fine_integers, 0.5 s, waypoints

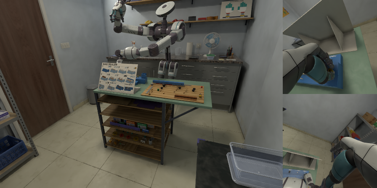R 650 -222 1494, 0 0 -100, 100 0 0, 119, tips 21 -14 152, 30 130 154, 6 130 155. L 693 -239 914, 0 1 -100, -68 -74 -1, 10, tips 22 -43 153, 34 -73 155, 9 -74 155. Base. Camera 1834 1043 1395, -70 -58 -41, -63 78 -4
64974,-22154,149424,-22193,-22218,-21,11900,2126,-1359,15190,2995,12956,15361,573,13026,15452,69297,-23936,91384,-29171,11397,121,996,2175,-4293,15308,3357,-7265,15457,853,-7393,15456,0,0,0

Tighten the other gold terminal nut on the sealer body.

64948,-22072,149464,-22196,-22223,-16,11900,2125,-1353,15192,2996,12954,15362,572,13023,15453,69294,-23748,91370,-23094,21155,46,0,2199,-5535,14908,3259,-6595,15254,850,-6828,15213,1,1,-1
